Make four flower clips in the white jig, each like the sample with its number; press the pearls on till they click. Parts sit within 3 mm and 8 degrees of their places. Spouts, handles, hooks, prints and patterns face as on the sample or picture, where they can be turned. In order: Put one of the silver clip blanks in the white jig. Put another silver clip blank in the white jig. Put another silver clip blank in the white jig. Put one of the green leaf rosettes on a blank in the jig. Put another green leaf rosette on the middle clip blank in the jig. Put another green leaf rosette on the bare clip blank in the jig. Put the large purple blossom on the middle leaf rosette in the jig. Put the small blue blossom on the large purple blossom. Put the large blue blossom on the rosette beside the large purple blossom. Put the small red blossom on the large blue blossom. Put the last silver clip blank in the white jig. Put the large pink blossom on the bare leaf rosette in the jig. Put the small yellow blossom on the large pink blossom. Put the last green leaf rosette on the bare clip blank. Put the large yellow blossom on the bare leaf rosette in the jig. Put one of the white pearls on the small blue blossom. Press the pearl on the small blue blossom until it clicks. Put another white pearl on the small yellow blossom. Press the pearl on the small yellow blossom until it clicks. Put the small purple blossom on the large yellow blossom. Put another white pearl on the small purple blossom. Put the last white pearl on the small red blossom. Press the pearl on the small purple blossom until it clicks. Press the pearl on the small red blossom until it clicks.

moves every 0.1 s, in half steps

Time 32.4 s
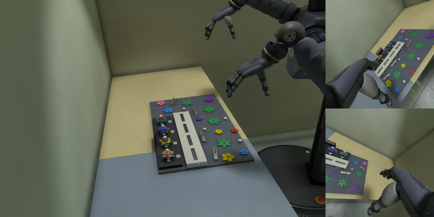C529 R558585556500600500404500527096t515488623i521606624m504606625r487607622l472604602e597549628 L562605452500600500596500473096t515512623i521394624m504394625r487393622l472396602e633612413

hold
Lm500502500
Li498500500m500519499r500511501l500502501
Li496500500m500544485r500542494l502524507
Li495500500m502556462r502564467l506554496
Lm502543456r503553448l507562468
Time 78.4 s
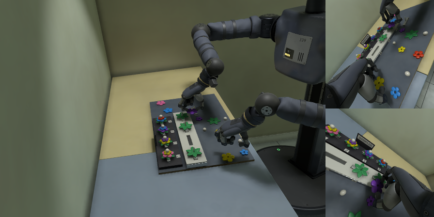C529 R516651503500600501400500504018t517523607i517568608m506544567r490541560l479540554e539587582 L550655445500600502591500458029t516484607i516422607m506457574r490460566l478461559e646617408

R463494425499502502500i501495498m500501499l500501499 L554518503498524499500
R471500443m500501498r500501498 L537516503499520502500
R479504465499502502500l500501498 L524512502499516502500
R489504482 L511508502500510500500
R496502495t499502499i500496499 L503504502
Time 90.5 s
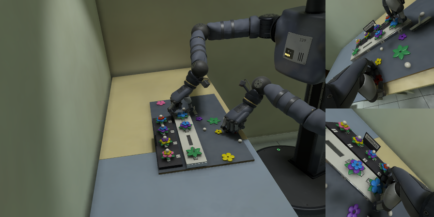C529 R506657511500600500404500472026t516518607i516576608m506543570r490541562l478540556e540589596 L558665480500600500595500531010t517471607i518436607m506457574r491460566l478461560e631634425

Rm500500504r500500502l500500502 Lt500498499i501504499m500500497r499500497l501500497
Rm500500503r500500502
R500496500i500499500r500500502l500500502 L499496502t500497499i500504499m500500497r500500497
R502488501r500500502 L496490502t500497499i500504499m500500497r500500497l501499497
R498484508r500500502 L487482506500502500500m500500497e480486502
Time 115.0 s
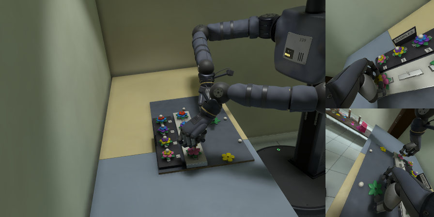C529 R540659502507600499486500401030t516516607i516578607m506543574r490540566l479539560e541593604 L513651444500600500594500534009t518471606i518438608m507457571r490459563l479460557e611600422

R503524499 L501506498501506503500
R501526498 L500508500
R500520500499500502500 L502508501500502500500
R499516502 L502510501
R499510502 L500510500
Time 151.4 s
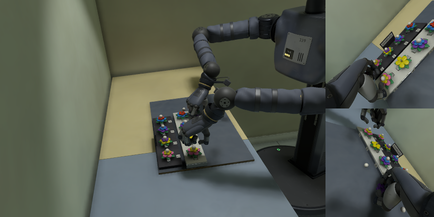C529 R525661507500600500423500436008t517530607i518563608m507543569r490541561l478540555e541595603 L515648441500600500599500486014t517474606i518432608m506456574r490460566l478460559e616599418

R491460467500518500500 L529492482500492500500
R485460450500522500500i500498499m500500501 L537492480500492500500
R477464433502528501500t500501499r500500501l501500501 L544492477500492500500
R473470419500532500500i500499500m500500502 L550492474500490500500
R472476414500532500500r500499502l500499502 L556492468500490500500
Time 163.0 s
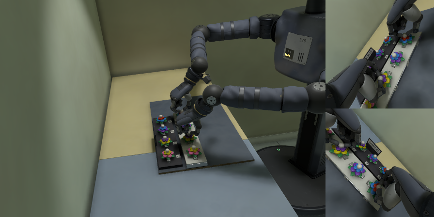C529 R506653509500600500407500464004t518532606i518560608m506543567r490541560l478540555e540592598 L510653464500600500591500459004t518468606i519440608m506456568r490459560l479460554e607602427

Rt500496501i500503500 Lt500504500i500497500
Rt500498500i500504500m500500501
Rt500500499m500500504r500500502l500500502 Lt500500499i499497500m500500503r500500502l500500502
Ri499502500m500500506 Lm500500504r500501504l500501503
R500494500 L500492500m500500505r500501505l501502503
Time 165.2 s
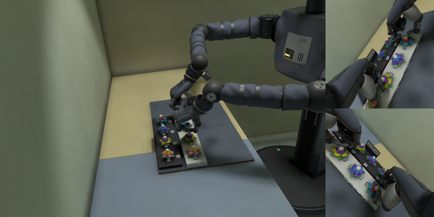C529 R506650509500600500407500464009t518530606i518564608m507544574r490541566l478539559e540590598 L510650464500600500591500459000t517463607i519447608m507456574r491460565l479461559e607601427

Lt500496500i500502500
L500504500t500496500
L500512500t500495500
L503522499t501498498i501504498m500500499l500499499
L503534499t501497497i501505497m500500498r499500498l500499498
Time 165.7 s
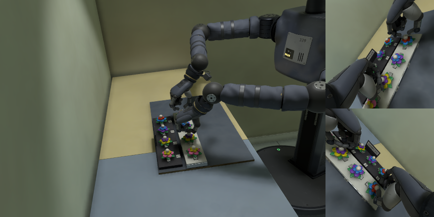C529 R506649509500600500407500464009t518530606i518564608m507544574r490541566l478539559e540590598 L510651464499600500591501459000t517459606i519448608m507457574r491460565l479461559e607602427

L504546498t502489493i502512493m500500497r499500497
L504558498t503482489i504517489m500500497l501500497
L505562496t504480489i504518489m500500497r500500497l501499498
L505566496m500500497r500500497l501499498
L505566496m500500497l500500498
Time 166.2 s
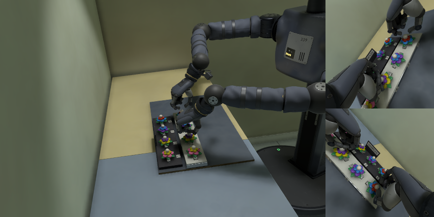C529 R507649509499600500407499464009t518530606i518564608m507544574r490541566l478539559e540590598 L510652464497600501591503459000t517460603i520449604m507456569r490459561l479460556e607603427

L505566496m500500497r500500497l500500498
Lt500500504i499500504m500500506r500500505l500501505
hold
hold
L505550496
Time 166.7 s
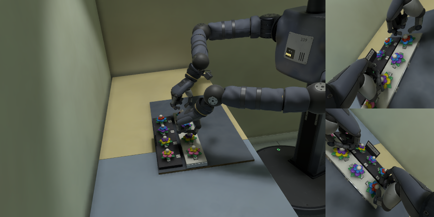C529 R507649509499600500407499464009t518530606i518564608m507544574r490541566l478539559e540590598 L510652464497600501591503459000t517461602i520449604m507457574r490460566l479461560e607604427

L505532496
L504516498
L501502498t501498501i500502501m499500499r500500499l500500499e502488497
L501494498t502489495i502510495m500500497r500500497l500500497
L501490498t504481488i504517488l501500497
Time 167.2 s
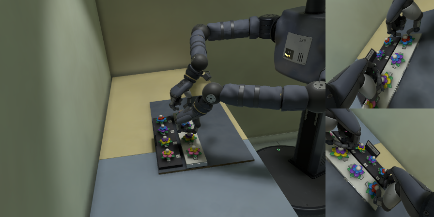C529 R506650509500600500407500464009t518530606i518564608m507544574r490541566l478539559e540590598 L510651464500600500591500459000t517460605i520450606m506456572r490460564l478461558e607601427

L503488499i504517487m500500497r500500497
Lt503480487i504517487m500500497r500500497l501499498
Lt504480486m500500497l501500498
Lm500500497r500500497l500500498
Lt504480486i504518486m500500497r500500497l500500498
R500500500t500504500i501495499 Lm500500497l500500498
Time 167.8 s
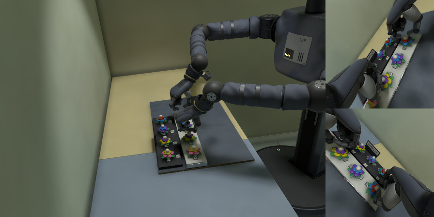C529 R506649509500600500407500464009t518530606i518564608m507544574r490541566l478539559e540590598 L511650464500600500591500459000t517460606i520450607m507456567r490460560l479460554e607601426

Rt500505500 Lt504481488i504516488m500500497r500499497l500499498
Ri501495500 Lt503486491i503512491m500500497l500499498
Ri500495500 Lt502491494i502508494m500500497r500499497l500499498
Ri500496500 Lt501496497i501503498m500500497l500499498
Rt500501500i501495500 Lt501500499i501499500m500499497r500499498l500499498
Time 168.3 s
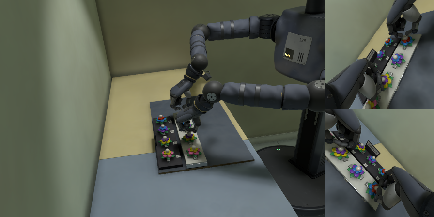C529 R506649509500600500407500464000t518535606i518557608m507544574r490541566l478539559e540590598 L511650464500600500591500459000t517460606i519450607m507456563r490459556l478459551e607601426

Rt500502500i501495500 Lt500500499m500499500r499498500l500499500
Rt500503500i501495500 Lt500500499m500500503r500499502l501500502
Rt500504500i500497500 Lm500500505r500500504l501501503
Ll501501503
Rt500504500 Lt502492495i501507495m500500503r500501503
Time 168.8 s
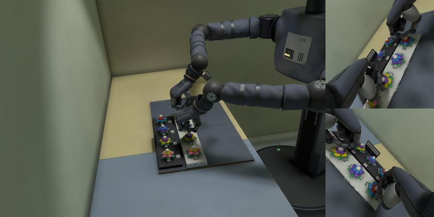C529 R506649509500600500407500464000t518538606i519552608m507544574r490541566l478539559e540590598 L511650464500600500591500459000t517461605i520448607m507456566r490458559l479459553e607601426

R500506500t500504500 Lt503484490i503514489m500500501r500500501
R502514501t500502500 Lt503483488i502515488m500500498r500499498l500499498
R502522501t500502498i500496498m500500499r500500499l501500499 Lt502488492i499509493r500499497
R502530501t501505496i501493496m500500497r500500497l501500498 Lt502493496i501506496m500500497
R501542503t502512493i503487492l501500497 Lt502498499i501502499m500500497r499499498l500499498
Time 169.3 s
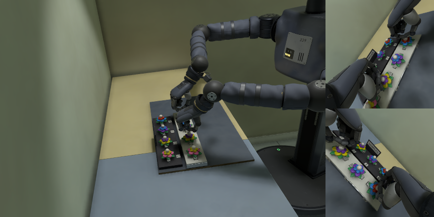C529 R506651508499600499407499464000t517540605i519551606m507544573r490540565l479539559e540591598 L511649464500600500591500459000t516459604i519450606m507456564r490458557l478458552e607600426

R502552504t503519488i504482488m500500497r500500497 Lt502502501i501498501r499499498
R504554505t504520489m500500497r500500497l500500497 Lt502503501m500499500r500500499l500500499
R501558505m500500497 Lt501502500m500500502r500501502l501501502
R501558505m500500497r500500497l500500498 Lt501497498i501503498m500501504r500501503l501502503
Rm500500497r499500497l501501498 Lt502488493i502511492r500501503
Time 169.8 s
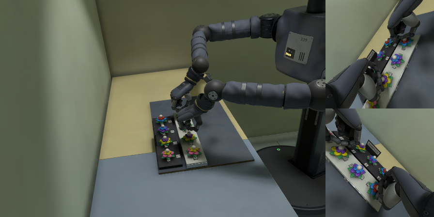C529 R506652508497600498407497464000t517540603i520551604m507544568r491540561l479539555e540592598 L512649464500600500591500459000t517461605i521448607m507456565r490458558l479459552e607601427

Rm500500497l501501498 Lt503482488i503517487m500500501r500500501
Rm500500497r500501497l500501498 Lt503485490i503514489m500499498r500499498l500499498
R503554506m500500497r500501498 Lt502489493i503510493m500500497l500499498
R502540504m500501498r500501498l500501499 Lt502494496i502506496m500500497r500499497
R502524504m500501498r500501499l500501499 Lt501499499i502502499m500500497r500499498l500499498
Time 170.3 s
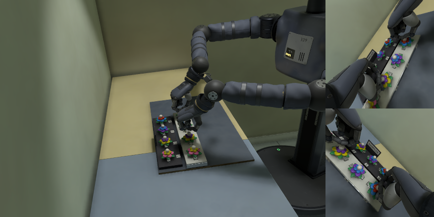C529 R506652508498600498407497465000t517540603i520551605m507544564r490541557l479541552e540592598 L511649464500600500591500459000t517459604i519449606m507456563r490457557l478458552e607601427

R501510503 Lt501503501i501498501r500499498
R501498503i504482489r500501499l500501499 Lt500503501m500499501r499500500l501500500
R501492503t504520488r499501499 Lt500502501m500500503r500501502l501501502
R499488502t504520486i504482486 Lt500496498i500503498m500501505r500502504l501502503
R500488500 Lt502488494i502511493l500501503
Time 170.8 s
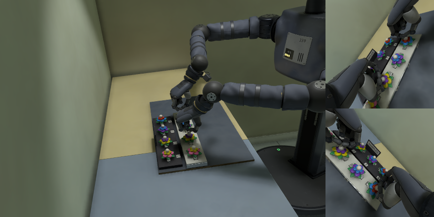C529 R506650509500600500407500464000t517541606i519550607m507545562r490542556l478542551e540591598 L511650464500600500591500459000t517462605i521448607m507456565r490458557l479459552e607601426

Rr500501500 Lt503481488i503517487m500500501r500500501l500500501
Rt504520486i504483486 Lt503485491i503514490m500500497r500499498l500499498
Lt502489494i503510494
Lt501494497i502506497m500500497r500499497
Rt504519486 Lt501499499i501502499l500500499
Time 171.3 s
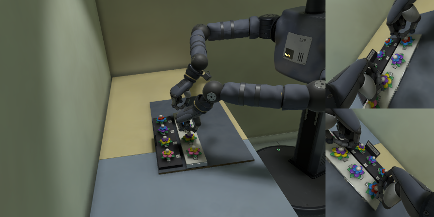C529 R506649509500600500407500464000t517541606i519550607m507545562r490543556l478542551e540590598 L511650464500600500591500459000t517459604i520449606m507456563r490457557l478459551e607600426

R502496501t503516489i503486489m500500502r500500501l501499501 L503496499t500501500i500499500r500500499
R505490503t502504496i501500496m500499505r500498503l500500503 L505490499t500508501i497492501m500501505r500502504l500500502
R514484508t501490500i499514500m499499509r500497508l501498507 L515482495t500513501i498484502m499500508r500502509l501502506
R527480513t500485501i498518501m499501507r500498505l501498507 L527478493t500515503i498483502m499500507r500502508l501502508
R539474520m500500506 L542474487t500509502i498488501m500500506
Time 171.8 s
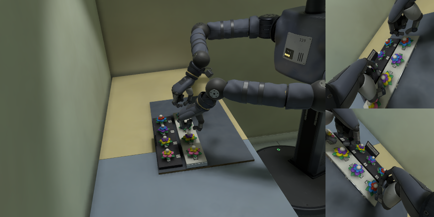C529 R509646510500600500407500464003t518534606i519561607m506544570r490540562l479540557e540589600 L514646463500600500591500459010t517471606i519436608m506456569r490460563l479460556e610599423

R550468525i498507501m500499504r500500502l500499503 L556470484t500504501i498496500m500500505r500500502
R561466531m500499503 L565466480t500500499r500500502
R568462535r500500502 L573462478l500500501
R565466536i500499500r500500502 L570464479t500499500i500501500
R556474531t500501500 L561472482
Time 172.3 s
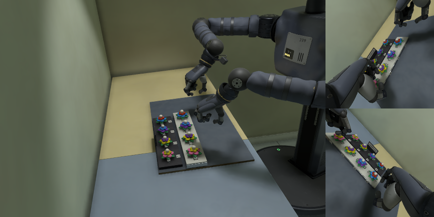C529 R526637519499600500407499465014t517526607i517568608m506544574r490540565l479539560e543585609 L532637457499600500591500459015t517474606i518432608m506456574r490460566l479461560e624596411

R542484522 L546482485
R527492513 L529492489t500499500i500501499e528488484
R515498506 L515498495
R505500503 L505500499
hold
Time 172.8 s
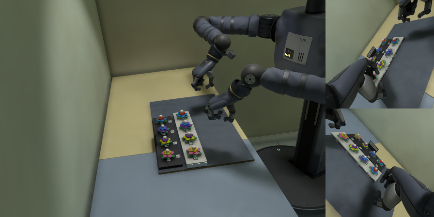C529 R533634523500600500406499465013t517527607i517567608m506544574r490540566l479539560e544583612 L539634455500600500591500459013t517473606i518433607m506456574r490460566l479461560e631594407

hold
hold
hold
hold
hold
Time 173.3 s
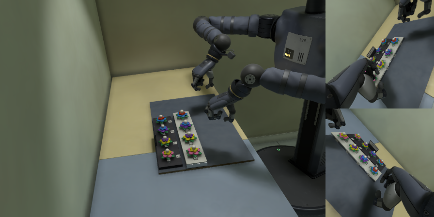C529 R533634523500600500407500464013t517527607i517567608m506544574r490540566l479539560e544583612 L539634455500600500591500459013t517473606i518433607m506456574r490460566l479461560e631594407

hold
hold
hold
hold
hold
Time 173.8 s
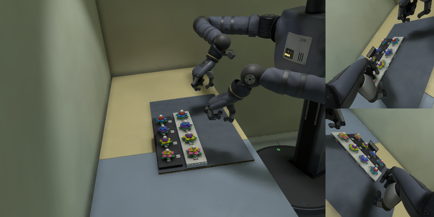C529 R533634523500600500407500464013t517527607i517567608m506544574r490540566l479539560e544583612 L539634455500600500591500459013t517473606i518433607m506456574r490460566l479461560e631594407

done
